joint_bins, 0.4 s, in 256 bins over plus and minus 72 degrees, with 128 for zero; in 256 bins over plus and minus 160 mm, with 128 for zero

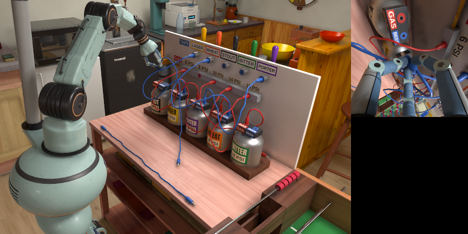R joints -36 42 66 -37 59 89, 616 304 323, 46 -25 -85, 68 -53 51, 10, tips 0 -12 145, 13 4 145, -13 4 145. Torso joints 311. Base. Camera -305 -945 844, 57 67 -47, 78 -63 3

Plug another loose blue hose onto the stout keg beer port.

128 141 122 111 124 131 0 128 130 127 129 128 128 128 128 128 128 128 128 128
